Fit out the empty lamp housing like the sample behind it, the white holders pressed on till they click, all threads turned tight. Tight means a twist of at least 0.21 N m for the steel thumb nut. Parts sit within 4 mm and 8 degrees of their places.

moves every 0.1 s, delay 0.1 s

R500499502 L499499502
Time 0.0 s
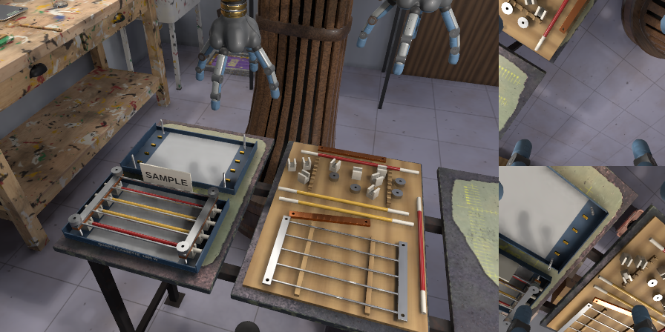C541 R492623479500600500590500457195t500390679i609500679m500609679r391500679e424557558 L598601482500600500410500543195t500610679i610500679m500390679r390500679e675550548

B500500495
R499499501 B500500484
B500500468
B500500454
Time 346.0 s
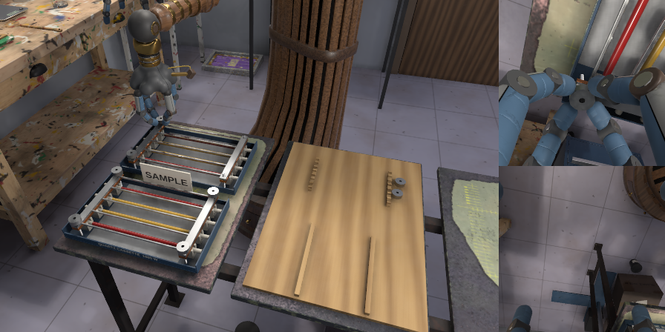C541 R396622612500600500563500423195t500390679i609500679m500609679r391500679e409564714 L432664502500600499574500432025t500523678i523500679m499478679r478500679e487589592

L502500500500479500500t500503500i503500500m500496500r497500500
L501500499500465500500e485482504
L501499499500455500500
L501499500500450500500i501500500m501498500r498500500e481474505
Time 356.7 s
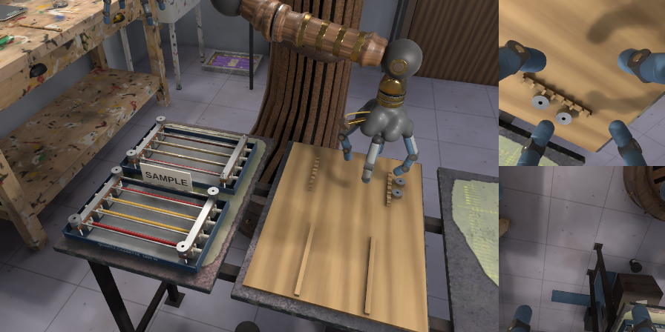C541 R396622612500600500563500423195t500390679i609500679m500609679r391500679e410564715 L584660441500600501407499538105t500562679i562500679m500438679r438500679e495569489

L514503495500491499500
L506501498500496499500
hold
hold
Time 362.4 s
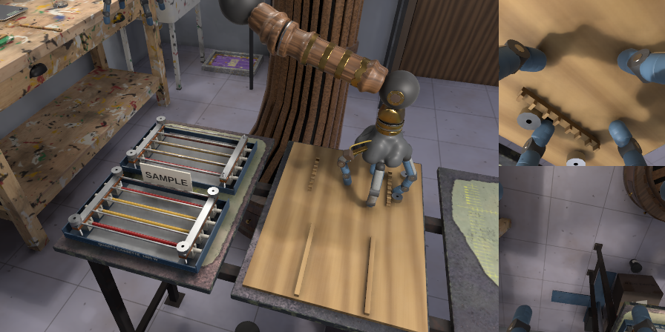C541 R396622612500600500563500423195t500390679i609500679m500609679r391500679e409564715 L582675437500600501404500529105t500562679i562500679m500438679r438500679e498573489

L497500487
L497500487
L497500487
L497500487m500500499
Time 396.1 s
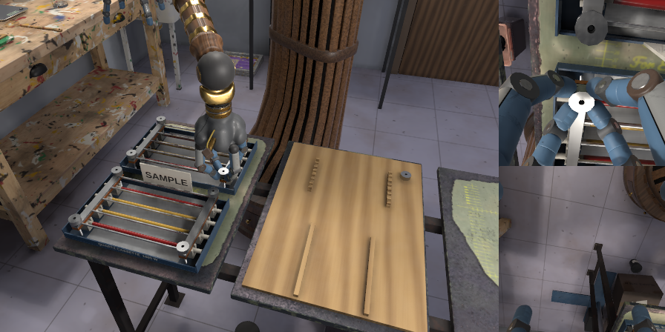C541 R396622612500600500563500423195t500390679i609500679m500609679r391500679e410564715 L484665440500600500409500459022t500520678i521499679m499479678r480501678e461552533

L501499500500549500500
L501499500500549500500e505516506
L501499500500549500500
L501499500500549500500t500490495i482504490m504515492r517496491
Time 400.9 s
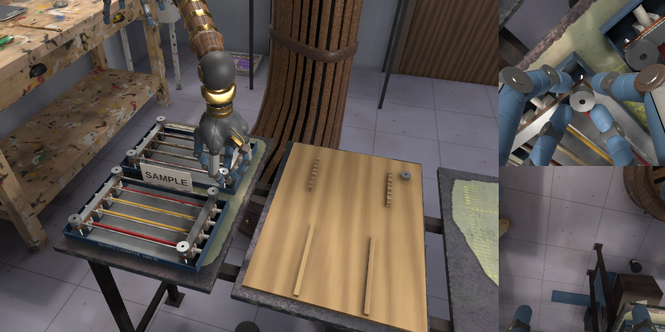C541 R396622612500600500563500423195t500390679i609500679m500609679r391500679e409565715 L484665440500600500485500401034t500527679i527500679m500473679r474500679e460541527

L502500500500485500500t500496500i495500500m500505500r505500500
L501500500500496500500t500496500i500499500m500505500r501500500
Lt500499500i498500499m500501499r502500499
L501500500t500496497i491500495m500508495r509500495
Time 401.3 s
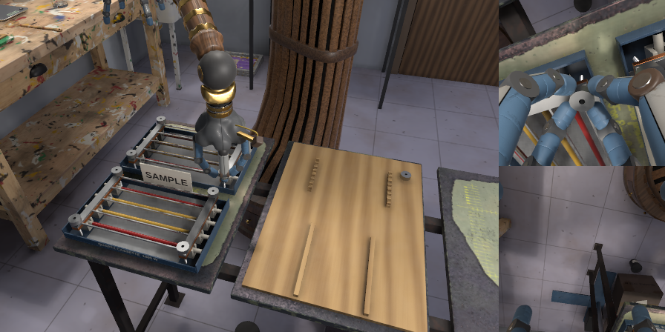C541 R396622612500600500563500423195t500390679i609500679m500609679r391500679e409565715 L484664440500600500513500401025t500522679i523500680m500478680r477500680e460540526

Lt500491495i484500492m500514492r516500492
Lt500489494i480499490m500518491r519500490
L501499500500504500500
L501499500500516500500i482500490
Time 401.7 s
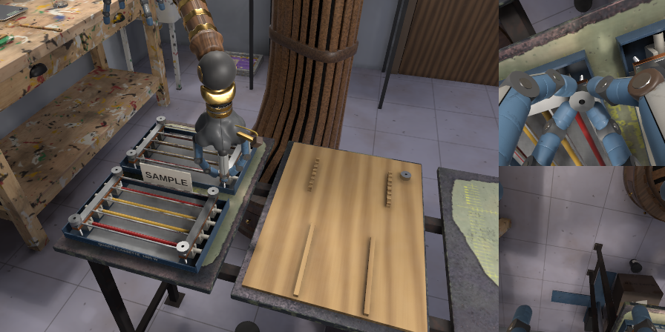C541 R396622612500600500563500423195t500390679i609500679m500609679r391500679e409565715 L484665440500600500512500401023t500521678i521500679m500479678r479500679e460540526

L501499500500529500500e501506502
L501499500500540500500
L501499500500546500500m500516491
L501499500500549500500e502513506
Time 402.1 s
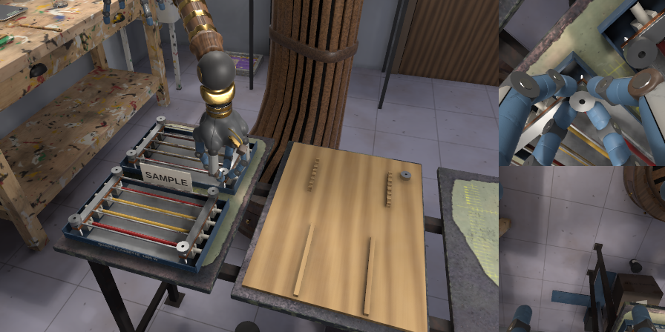C541 R396622612500600500563500423195t500390679i609500679m500609679r391500679e409564715 L484665440501600500456500410023t500522678i521500679m500479678r479500679e460544529

L501499500500549501500
L501499500500549501500
L501499500500549500500e503516507
L501499500500549500500
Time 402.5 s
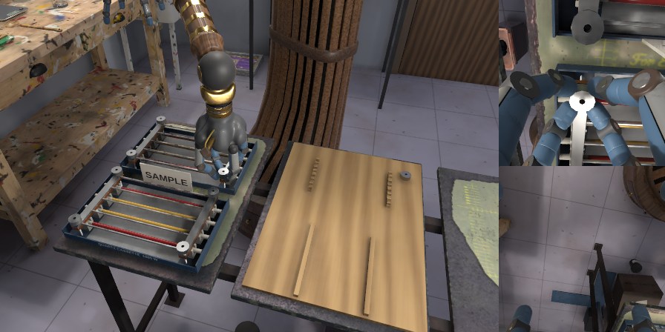C541 R396622612500600500563500423195t500390679i609500679m500609679r391500679e409564715 L484665440500600500410500455023t500521678i521500679m500479678r479500679e461549531

L501499500500549500500
L501499500500549501500e505516506
L501499500501549501500
L501499500500549500500e506517506
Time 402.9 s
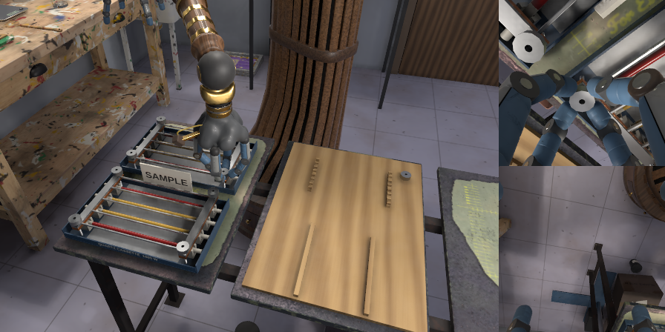C541 R396622612500600500563500423195t500390679i609500679m500609679r391500679e409564715 L484665440500600500404500528023t500521678i521500679m500479678r479500679e462556535

L501499500500550500500
L501499501500550500500
L501499501500550501500e508519506
L502499500500550501500
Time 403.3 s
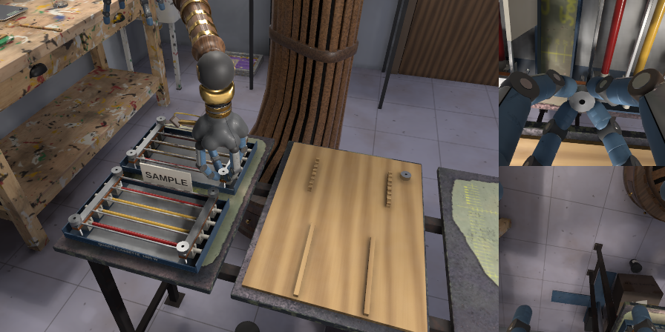C541 R396622612500600500563500423195t500390679i609500679m500609679r391500679e409564715 L484665440501600500449501586023t500521678i521500679m500479679r479500679e466565539

L502499500501551500500
L502499500500552500500e512522504
L502499500500551500500i482502490m502517490r518499490
L502499500500551500500
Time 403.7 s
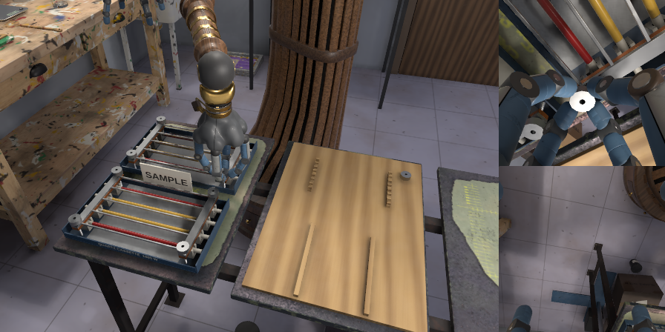C541 R396622612500600500563500423195t500390679i609500679m500609679r391500679e409565715 L484665440500600500525500597022t500521678i521500679m499479678r479500679e470574542

L502499500500552501500e516522502
L502499500501551501500
L502499500500552500500e518522501
L502498500500553500500
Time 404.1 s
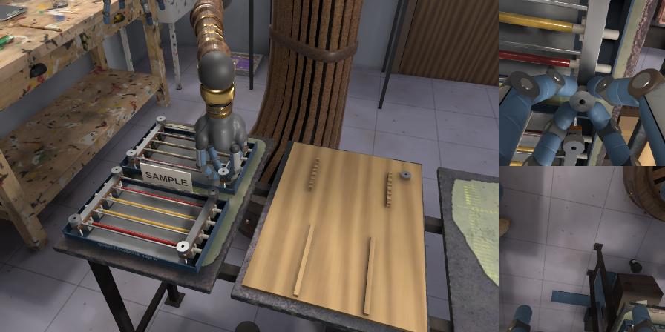C541 R396622612500600500563500423195t500390679i609500679m500609679r391500679e409564715 L484665440500600500586500552022t500521678i521501679m500479678r479500679e477584544

L502498500500548501500
L502499500500539501500e515516499
L502499500500524500500
L501498500500510500500
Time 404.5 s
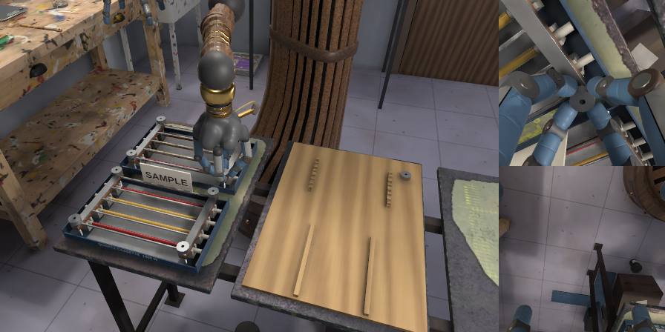C541 R396622612500600500563500423195t500390679i609500679m500609679r391500679e410564715 L484665440500600500599500486022t500521678i521501679m500479678r479500679e486594545

hold
hold
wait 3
L502497500
hold
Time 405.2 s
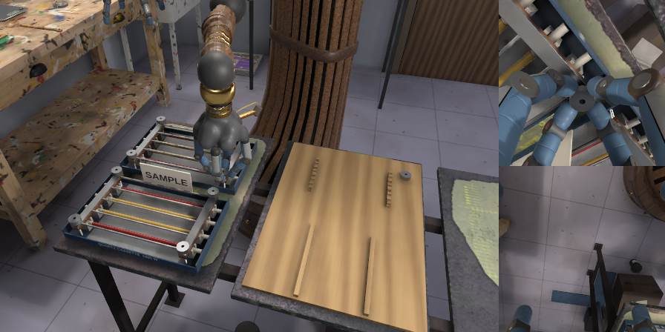C541 R396622612500600500563500423195t500390679i609500679m500609679r391500679e409564715 L484665440500600500599500484022t500521678i521501679m500479678r479500679e486594545

hold
Lt500492496i488500494m500512494r513500494
L501498500t500498499i496500498m500503498r504500498
Lt500501500i501500500m500499500r499500500
L501497500t500501500i501500500m500499500r499500500
L501494500t500502499i501500499m500499499r498500499
L502491500t500502499i502500499m500498499r498500499
L502486500t500503500i503500500m500497500r497500500
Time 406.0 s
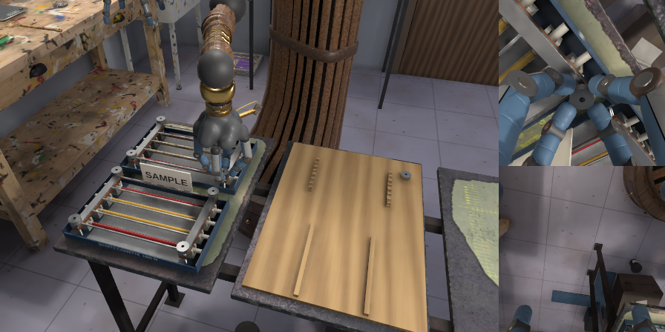C541 R396622612500600500563500423195t500390679i609500679m500609679r391500679e409564715 L484663440500600500599500484027t500524678i523501679m500477679r477500679e486594545

L502482500500499500500t500501500
L505484500500495500500t500501500i502500500
L511490500500490500500t500501501m500499501r499500500
L520495501500482500500m500499500e493493498
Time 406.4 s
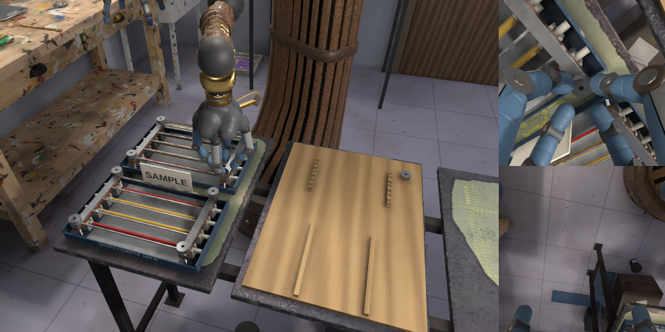C541 R396622612500600500563500423195t500390679i609500679m500609679r391500679e409564715 L485657440500600500599500487031t500526678i526501679m500475678r474500679e485593545

L528498502500474500500m500499500e491491498
L537500502500464500500e491489496
L546500502500456500500e491488493
L551499503500453500500e490487489
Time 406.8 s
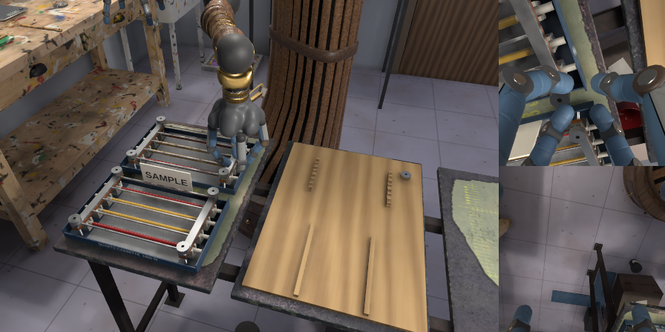C541 R396622612500600500563500423195t500390679i609500679m500609679r391500679e409564714 L499656441500600499594500535034t500527679i526501679m500474679r474500679e480588544

L555500503501453500500e491486484
L556500503501453500500e493486479
L557500503500452499500e494485476
L558500504500452499500e496485472
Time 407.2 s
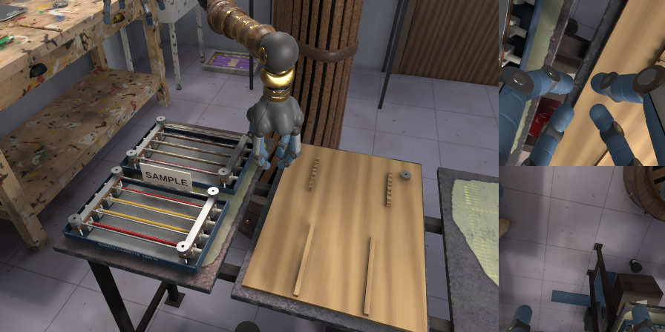C541 R396622612500600500563500423195t500390679i609500679m500609679r391500679e409564715 L519656443499600500555501583034t500527679i526501679m500473679r473500679e478583538

L557499503500453499500e499485467
L557499503501453500500e502485463
L557500503501453500500e505485460
L557500503500453499500e508484458
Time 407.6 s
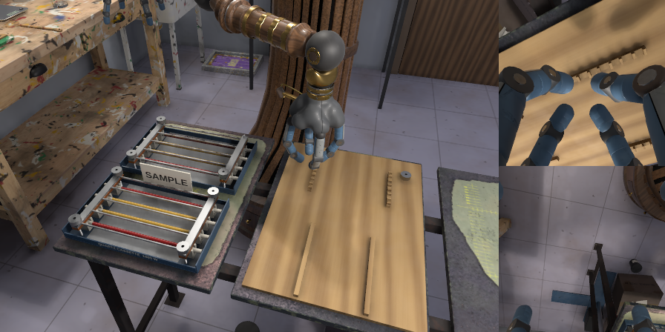C541 R396622612500600500563500423195t500390679i609500679m500609679r391500679e409564715 L544656445499600500486500599034t500527679i526501679m500473679r473500679e477577523

L557500503500453499500e512484456
L557499504500453499500e517485454
L557500504500453499500e522486453
L556501503500453500500e527486453
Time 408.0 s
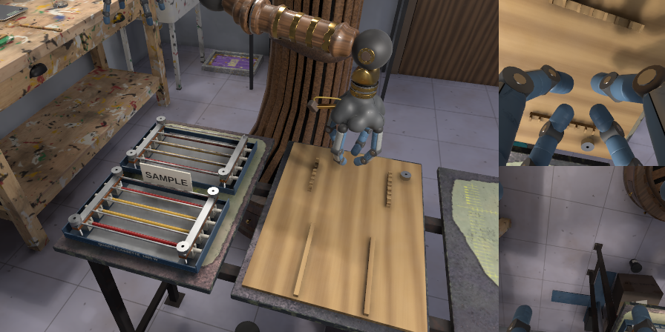C541 R396622612500600500563500423195t500390679i609500679m500609679r391500679e410565715 L568656446500600500424500565034t500527679i526501679m500473679r473500679e483570503

L555503503500453500500e531486454
L552505503500453499500e532486458
L548507503500454499500e533487462
L540507502500461499500
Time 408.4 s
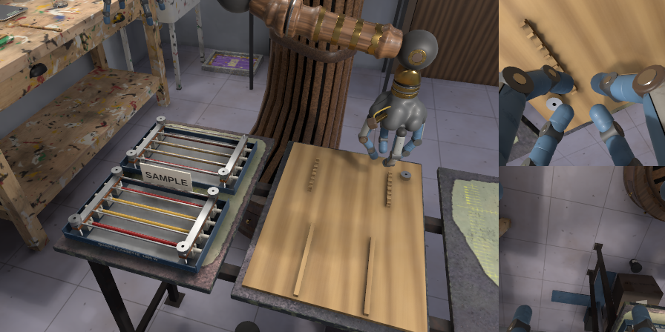C541 R396622612500600500563500423195t500390679i609500679m500609679r391500679e410565715 L592657448499600500400499498034t500527679i526501679m500473679r473500679e497564482

L532507502500469499500
L521505501500478499500
L513503502500487499500
L506501501500494500500
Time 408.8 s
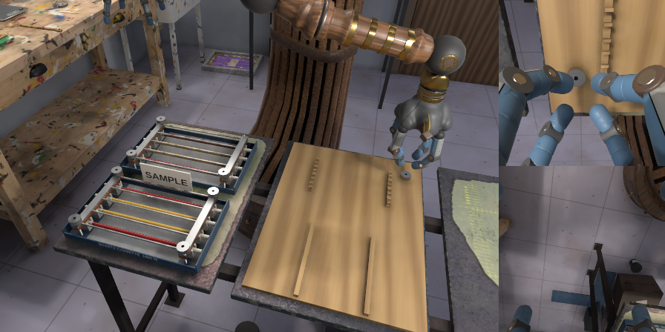C541 R396622612500600500563500423195t500390679i609500679m500609679r391500679e409565715 L606660449500600500413500451034t500527679i526501679m500473679r473500679e510560471

hold
hold
hold
hold
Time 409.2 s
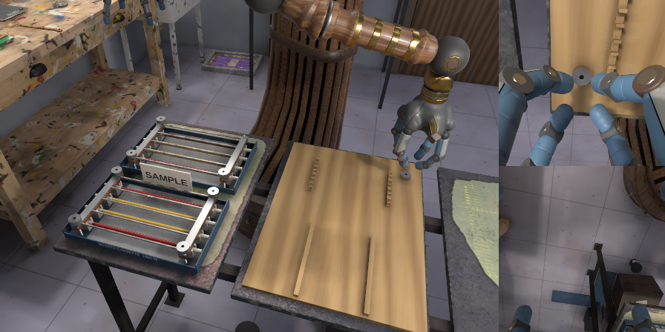C541 R396622612500600500563500423195t500390679i609500679m500609679r391500679e409565715 L607661449500600500416500446034t500527679i526501679m500473679r473500679e511560470

hold
L501501501
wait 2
L500500501
hold
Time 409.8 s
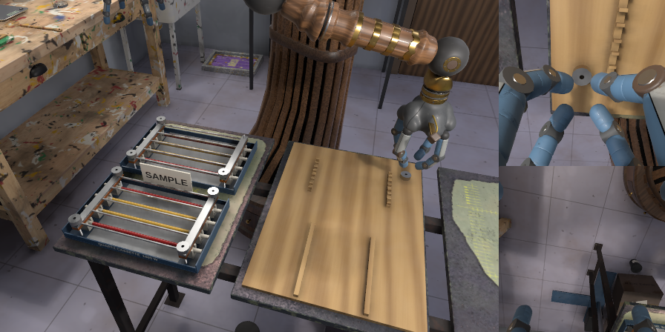C541 R396622612500600500563500423195t500390679i609500679m500609679r391500679e409564715 L607661449500600500416500446034t500527679i526501679m500473679r473500679e511560470

hold
L501502500500502500500
L501504500500503500500
L500508500500503500500
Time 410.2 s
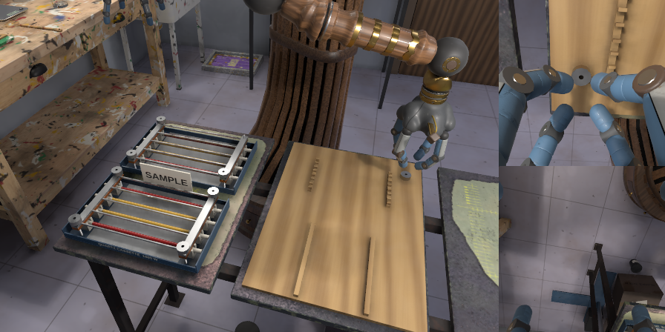C541 R396622612500600500563500423195t500390679i609500679m500609679r391500679e409564715 L607661449500600500415500447034t500527679i526501679m500473679r473500679e511561471

L500512500499503500500
L501517500
L501521501e503508503
L501519501500500500500e503506502
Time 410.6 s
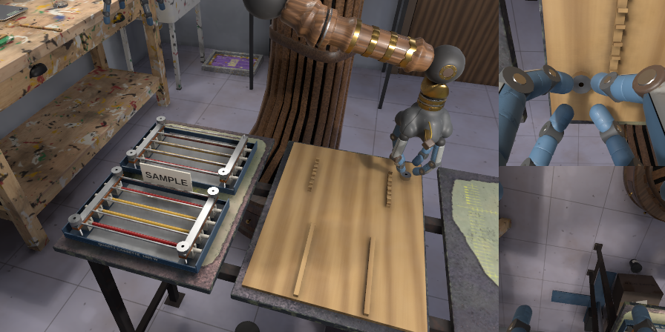C541 R396622612500600500563500423195t500390679i609500679m500609679r391500679e409564715 L607667449500600500413500451034t500527679i526501679m500473679r473500679e512564472

L500514500
L501510501
L501506501t500497500i498499500m500502500r503500500
L500503501t500495500i496499500m500505500r505500500
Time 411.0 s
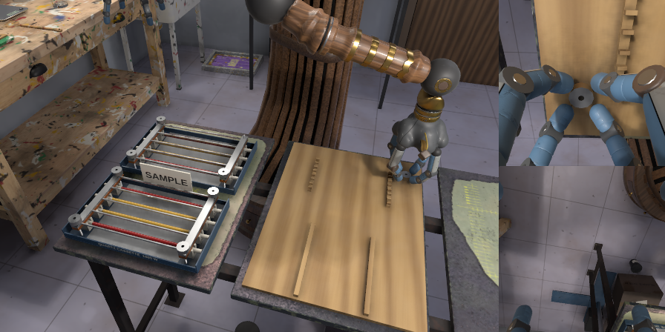C541 R396622612500600500563500423195t500390679i609500679m500609679r391500679e409564715 L607674449500600500413500451034t500527679i526501679m500473679r473500679e513567473

L500502500t500495500i496500500r505500500
Lt500495500i495500500m500505500r505500500
Lt500495500i495500500m500505500r505500500
Lt500499500i499500500m500501500r501500500
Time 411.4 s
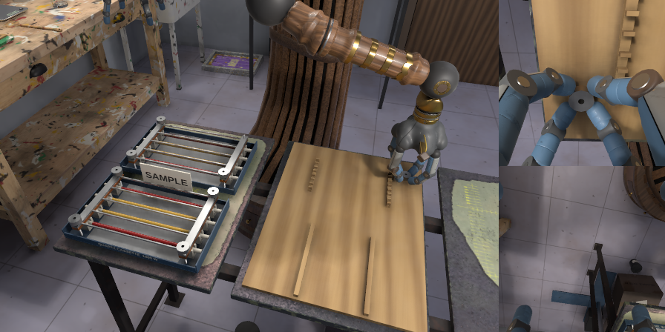C541 R396622612500600500563500423195t500390679i609500679m500609679r391500679e409564715 L607675449500600500413500451024t500522679i523500679m500478679r478500679e514567473

Lt500495496i492500495m500508495r508500495
Lt500489494i484500491m500516491r516500491
Lt500486492i480500488m500521488r521500488
L501499501m500520489r520500489
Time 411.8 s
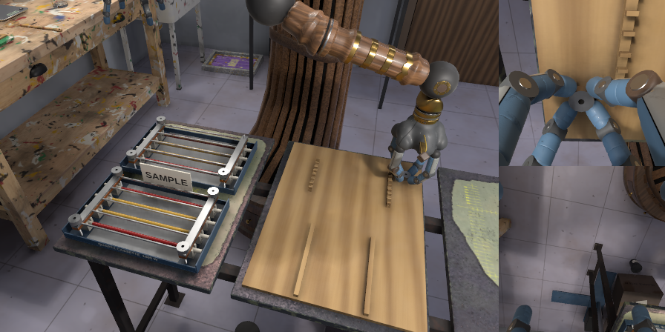C541 R396622612500600500563500423195t500390679i609500679m500609679r391500679e409564715 L607675449500600500413500451021t500520678i521500678m500479678r480500678e514568473

L501495501i481501489
L501489501m501519489
L500479500r519499489
L500472501
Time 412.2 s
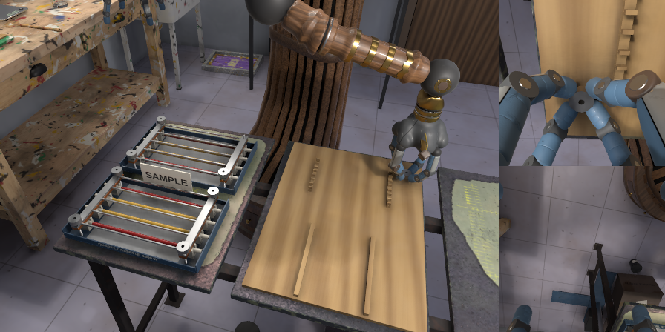C541 R396622612500600500563500423195t500390679i609500679m500609679r391500679e409564715 L607673449500600500413500451020t500519678i520500678m500480678r480500678e513567473

L496468502500498500500e489481496
L490469503500496500500e484478498
L480477507501496500500
L471485510501495500500
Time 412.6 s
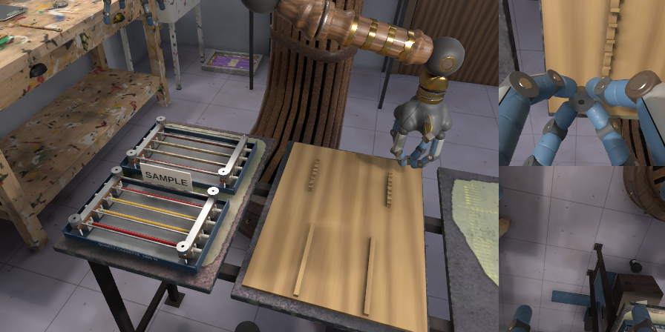C541 R396622612500600500563500423195t500390679i609500679m500609679r391500679e409565714 L605660449500600499415500448020t500519678i520500678m500480678r480500678e508559472

L460493513500492500500
L452498516500489500500
L449500517501488500500e460475526
L449499516501487501500
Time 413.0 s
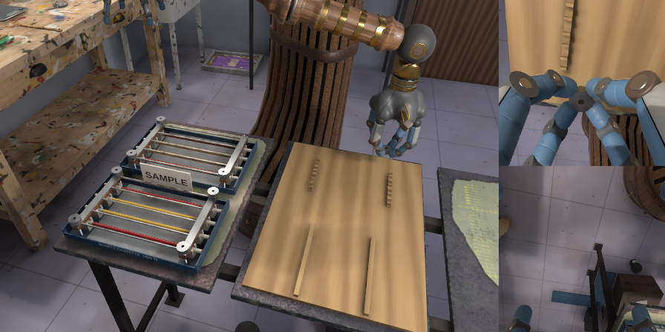C541 R396622612500600500563500423195t500390679i609500679m500609679r391500679e409564714 L588656455501600499421500438020t500519678i520500678m500480678r480500678e493552480

L450499516500484501500
L450500516500481500500
L449500516501480500500
L449500516501480501500
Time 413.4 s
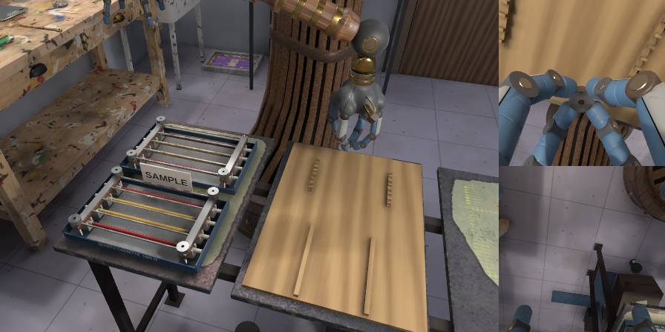C541 R396622612500600500563500423195t500390679i609500679m500609679r391500679e409564715 L565656461501600499438500421020t500519678i520500678m500480678r480500678e477540492

L450500516500480501500e477464526
L450500516500481500500e480461525
L450499516501481500500e480472533
L450499516501481501500e476492550
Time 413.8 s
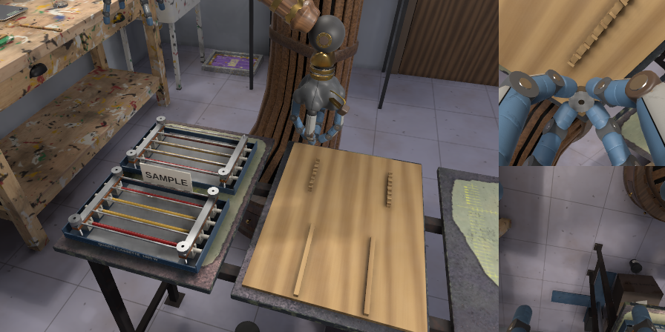C541 R396622612500600500563500423195t500390679i609500679m500609679r391500679e409565715 L542656468500600499465500406020t500519678i520500678m500480678r480500678e467524504

L450500516500483501500e477500557
L450500516500486500500e481499557
L450501515500487500500e485499555
L451503515500488501500e489498549
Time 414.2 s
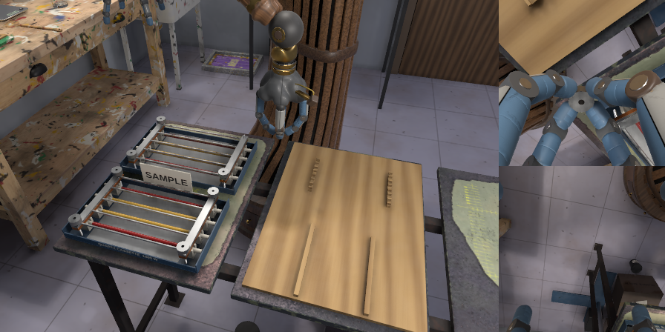C541 R396622612500600500563500423195t500390679i609500679m500609679r391500679e409564715 L520656475500600500490500401020t500519678i520500678m500480678r480500678e457521527

L458504513500491501500e494492532
L467503510500494501500i482502490m502519489e497488518
L478503507501496501500e498490509
L487503505501496501500
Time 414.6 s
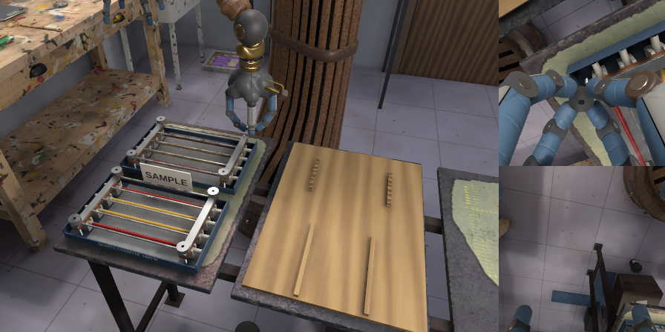C541 R396622612500600500563500423195t500390679i609500679m500609679r391500679e409564714 L501657481500600500504500400020t500520678i520500678m500480678r481500678e453518543

L494501502
hold
L502499500500500500500
hold
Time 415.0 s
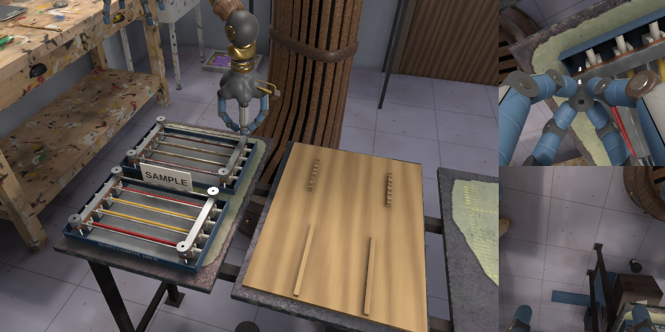C541 R396622612500600500563500423195t500390679i609500679m500609679r391500679e409565714 L497658482500600501508501400020t500520678i520500678m500480678r481500678e453517544

L501500500500499500500
L501500500500495500500
L502500500500490500500
L502500500500488500500
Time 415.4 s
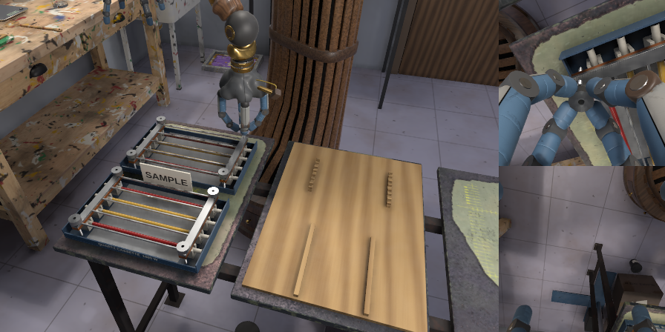C541 R396622612500600500563500423195t500390679i609500679m500609679r391500679e409565714 L497658482500600500513500401020t500520678i520500678m501480678r481500678e453516543

L502500500500488500500
L502500500500488500500
L502500500500488500500
L502501500500488500500
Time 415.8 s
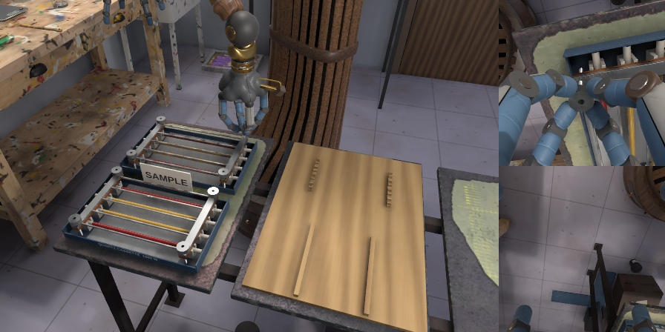C541 R396622612500600500563500423195t500390679i609500679m500609679r391500679e409565714 L497658482500600500531500405020t500520678i520500678m501480678r481500678e454514540

L502504501500489500500
L502505501
L502505500500498500500i482500490m500519490
hold
